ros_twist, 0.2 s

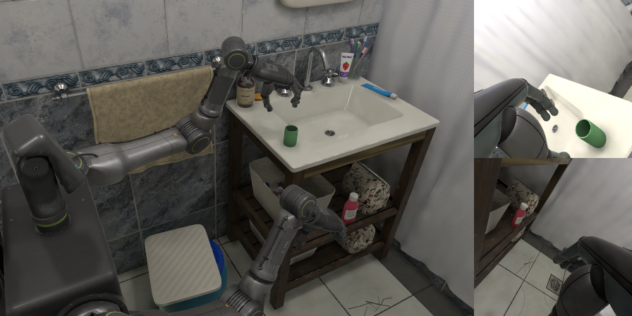R 734 -57 648, 0 0 -100, 100 0 0, 114, tips 18 -13 147, 25 124 148, 5 125 149, -15 125 145, -33 123 122. L 775 260 956, 28 10 -96, -91 34 -23, 62, tips 18 -16 148, 28 -96 149, 8 -96 149, -12 -47 78, -25 -46 71. Camera 120 -661 1558, 38 71 -59, 89 -46 2

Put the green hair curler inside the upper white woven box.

right_twist: {linear: {x: 0.000, y: 0.000, z: 0.000}, angular: {x: 0.00, y: 0.00, z: 0.00}}
right_gripper: {position: 0.114}
right_thumb: {thumb_x: 0.000, thumb_y: 0.000, thumb_z: 0.000}
right_index: {index_x: 0.000, index_y: 0.000, index_z: 0.000}
right_middle: {middle_x: 0.000, middle_y: 0.000, middle_z: 0.000}
right_ring: {ring_x: 0.000, ring_y: 0.000, ring_z: 0.000}
right_little: {little_x: 0.000, little_y: 0.000, little_z: 0.000}
left_twist: {linear: {x: 0.061, y: -0.037, z: 0.006}, angular: {x: -0.35, y: 0.28, z: 0.13}}
left_gripper: {position: 0.062}
left_thumb: {thumb_x: 0.000, thumb_y: 0.000, thumb_z: 0.000}
left_index: {index_x: 0.000, index_y: 0.000, index_z: 0.000}
left_middle: {middle_x: 0.000, middle_y: 0.000, middle_z: 0.000}
left_ring: {ring_x: 0.000, ring_y: 0.000, ring_z: 0.000}
left_little: {little_x: 0.000, little_y: 0.000, little_z: 0.000}
